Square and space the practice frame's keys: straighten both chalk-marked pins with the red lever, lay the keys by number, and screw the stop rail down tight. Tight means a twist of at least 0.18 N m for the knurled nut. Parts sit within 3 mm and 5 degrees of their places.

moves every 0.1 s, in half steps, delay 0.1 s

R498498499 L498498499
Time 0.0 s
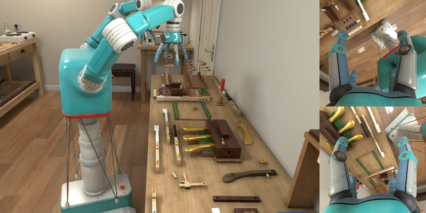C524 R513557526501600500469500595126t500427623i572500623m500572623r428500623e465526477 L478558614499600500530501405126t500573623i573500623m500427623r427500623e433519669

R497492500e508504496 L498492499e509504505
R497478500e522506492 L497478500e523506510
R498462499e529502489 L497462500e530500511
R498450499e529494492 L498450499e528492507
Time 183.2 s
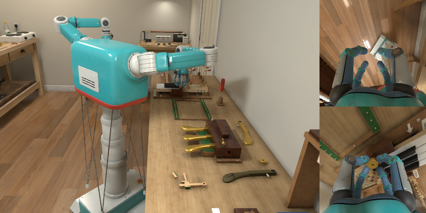C524 R536622630500600501482499598024t500481623i519500623m500519623r481500624e563562563 L404592710500600500587500550036t500525623i525500623m500476623r475500623e335541687

R498498499500568500500t500503499i496500498m500495498r506500497e500492497
R498498499500598500500t500508495i487500493m500487493r515500492
R498498499500610500500t500514492i480500488m500479488r522500487
R498496499500612500500t500515492i478500488m500478487r524500486
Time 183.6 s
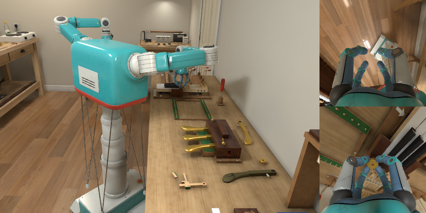C524 R536622630500600501530499595022t500482623i518500623m500517623r483500624e563561563 L404592710500600500587500550036t500525623i525500623m500476623r475500623e335541687

R498496499500614500500i479500488
R498496499500614500500t500509496i485500493m500485493r516500492
R498496499500614500500
R498496499500614500500m500485492e499492502
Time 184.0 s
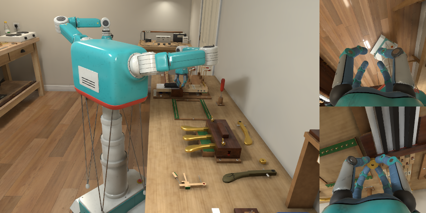C524 R536622630500600501592499540020t500483622i517500622m500517623r483500623e563561563 L404592710500600500587500550036t500525623i525500623m500476623r475500623e335541687

R498496499500614500500t500510495
R498496499500614500500
R498496499500614500500
R498496499500614500500
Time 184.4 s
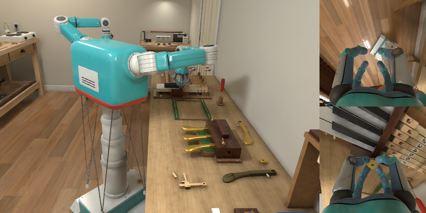C524 R536622630500600500590500456020t500483623i517500623m500517623r483500623e563560563 L404592710500600500587500550036t500525623i525500623m500476623r475500623e335541687

R498496499500614500500e499492502
R498496499500614500500
R498496499500614500500
R500496500500612500500
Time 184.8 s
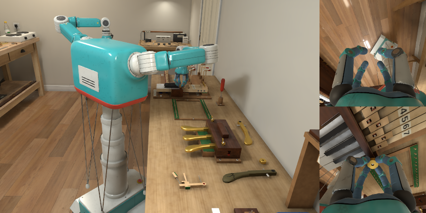C524 R536622630500600501514501401020t500483623i517500623m500517623r483500623e563558563 L404592710500600500587500550036t500525623i525500623m500476623r475500623e335540687

R500496500500612500500e498490503
R498496499500614500500
R498496499500614500500
R500496500500614500500
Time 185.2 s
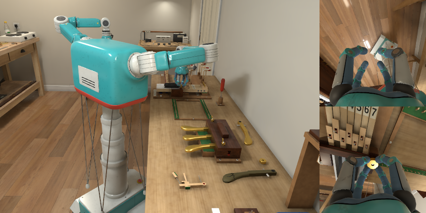C524 R536622630500600501443501418020t500483623i517500623m500517623r483500623e562557563 L404592710500600500587500550036t500525623i525500623m500476623r475500623e335541687

R500496500500614500500
R498496499500614500500
R498496499500614500500e496486505
R500496500499614502500
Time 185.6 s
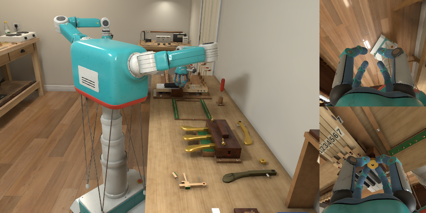C524 R536622630500600501400500491020t500483623i517500623m500517623r483500623e562557563 L404592710500600500587500550036t500525623i525500623m500476623r475500623e335541687

R500496497499614502500
R500496497500606500500
R498496499500566500500
hold
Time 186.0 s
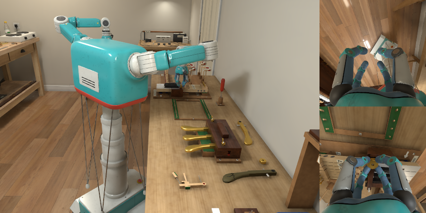C524 R536622630500600501431499572020t500483623i517500623m500517623r483500623e562554563 L404592711500600500587500550036t500525623i525500623m500476623r475500623e335541687

R498496499500504500500
hold
hold
R500496497500492500500t500507497i489500495m500488495r513500494
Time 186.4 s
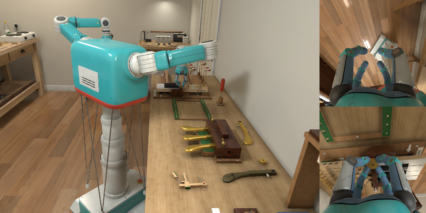C524 R536622630500600501434499575020t500483623i517500623m500517623r483500623e562554563 L404592710500600500587500550036t500525623i525500623m500476623r475500623e335541687

R500496497500476500500t500503499i496500498m500496498r504500498
R498496499500440500500t500499500i501500500m500501500r499500500
R498496499500404500500t500498500i502500500m500502500r498500500
R498496499501388498500t500497500i503500500m500503500r497500500
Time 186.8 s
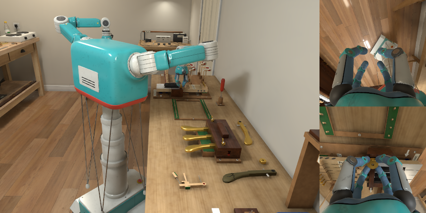C524 R536622630500600501419499558022t500482623i518500623m500518623r482500624e562555563 L404592710500600500587500550036t500525623i525500623m500476623r475500623e335541687

R500498500501384498500t500497500i503500500
R500498500500384500500
R498498499500384500500m500502500r498500500e500500500
R498498499500384500500i501500500
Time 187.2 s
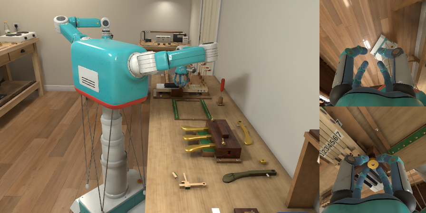C524 R536622630500600501403500476028t500479623i521500623m500521623r479500624e562557563 L404592710500600500587500550036t500525623i525500623m500476623r475500623e335541687

R500498497500384500500i501500500
R500498497500386500500t500499500
R498496499501386498500
R497496500503384500500
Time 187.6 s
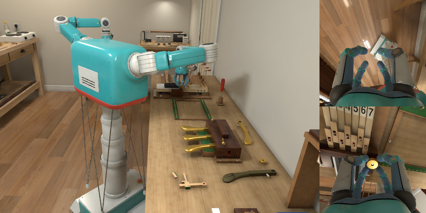C524 R536622630500600500457500410030t500478623i522500623m500522623r478500624e562558563 L404592710500600500587500550036t500525623i525500623m500476623r475500623e335541687

R498498499500384500500
R501498498500384500500
R500498500500384500500e500500500
R500498500500384500500
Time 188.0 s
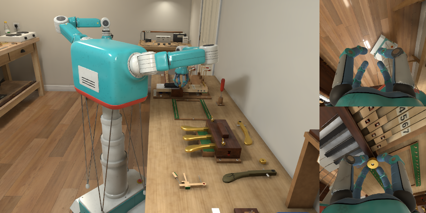C524 R536622630500600501552500414031t500477623i522500623m500522623r478500624e563559563 L404592710500600500587500550036t500525623i525500623m500476623r475500623e335541687

R498496499500384500500
R498496499502384501500
R498498499502384501500
R501498498501384498500
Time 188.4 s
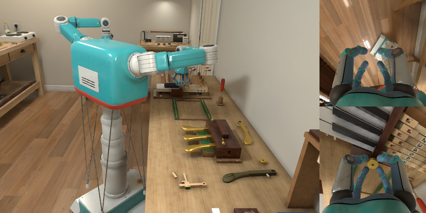C524 R536622630500600501599500486031t500477623i522500623m500522623r478500624e563560563 L404592710500600500587500550036t500525623i525500623m500476623r475500623e335541687

R498498499501384498500e499496502
R498498499500384500500
R498496499500384500500
R498498499500386500500
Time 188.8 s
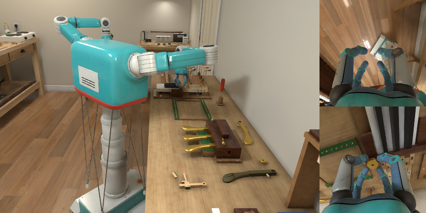C524 R536622630500600501574499567031t500477623i522500623m500522623r478500624e563560563 L404592710500600500587500550036t500525623i525500623m500476623r475500623e335541687

R498498499500384500500
R500496500500384500500
R500496500501392498500
R498498499501434498500
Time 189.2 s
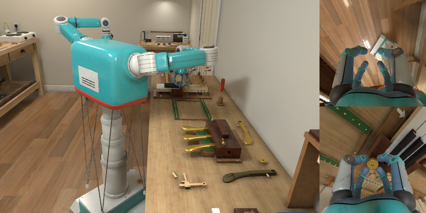C524 R536622630500600501506499600031t500477623i522500623m500522623r478500624e563561563 L404592710500600500587500550036t500525623i525500623m500476623r475500623e335541687

R498498499500478500500
R500498500500496500500
hold
hold
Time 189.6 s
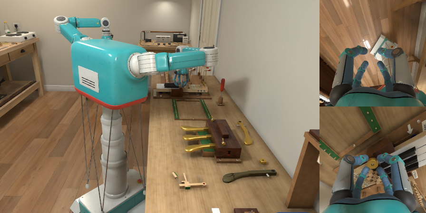C524 R536622630500600501477499597031t500477623i522500623m500522623r478500624e563562563 L404592710500600500587500550036t500525623i525500623m500476623r475500623e335541687

R498498499500504500500t500504500i496500500m500496500r505500499
R498498499500510500500t500505500i495500500m500495500r506500499
R498498499500522500500m500495500r506500500
R500496497500536500500t500505500i495500500m500495500r505500500
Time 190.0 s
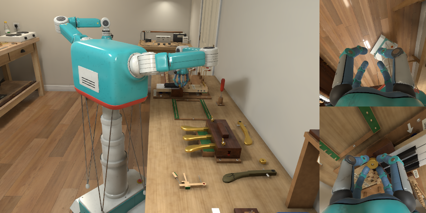C524 R536622630500600501480499598026t500480623i520500623m500520623r481500623e563562563 L404592710500600500587500550036t500525623i525500623m500476623r475500623e335541687

R498496499500568500500t500499500i499500500m500495500r499500500e499494502
R498498499500598500500t500505498i492500496m500491496r509500496
R498498499500610500500t500511494i483500491m500483490r518500490
R500498497500614500500t500514492i481500489m500481488r521500488
